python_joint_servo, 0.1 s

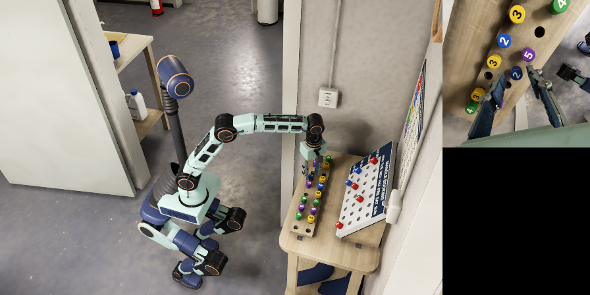R joints -11 28 10 68 -5 83 65, 559 169 845, 1 1 -100, -70 -71 -2, 45. Torso joints 53. Base. Camera 748 -1003 2115, -34 65 -68, 92 38 -10
arm.servo_j([-0.194, 0.495, 0.179, 1.189, -0.079, 1.449, 1.140])
arm.gripper.move(0.045)
torso.move(0.053)
base.move(0.000, 0.000, 0.000)

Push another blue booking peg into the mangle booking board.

arm.servo_j([-0.194, 0.495, 0.177, 1.229, -0.079, 1.407, 1.141])
